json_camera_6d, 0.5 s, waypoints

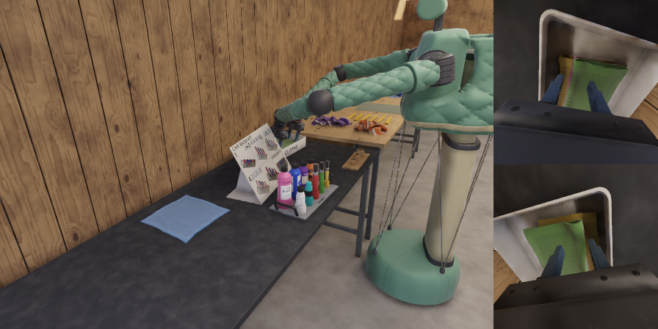R 301 -172 2160, -12 85 51, 76 41 -50, 46. L 175 -107 2022, -12 85 51, -76 -41 51, 46. Base. Camera 774, -5 -92 -39
{"right": {"position": [0.301, -0.172, 2.160], "rotation": [0.639, -0.333, 0.693, 0.761, 0.408, -0.505], "gripper": 0.046}, "left": {"position": [0.175, -0.107, 2.022], "rotation": [-0.641, 0.327, -0.694, -0.759, -0.409, 0.507], "gripper": 0.046}, "base": [0.000, 0.000, 0.000]}

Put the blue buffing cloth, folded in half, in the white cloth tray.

{"right": {"position": [0.293, -0.346, 2.081], "rotation": [0.556, -0.354, 0.752, 0.831, 0.251, -0.496], "gripper": 0.046}, "left": {"position": [0.186, -0.277, 1.936], "rotation": [-0.551, 0.357, -0.754, -0.834, -0.239, 0.497], "gripper": 0.046}, "base": [0.000, 0.000, 0.000]}
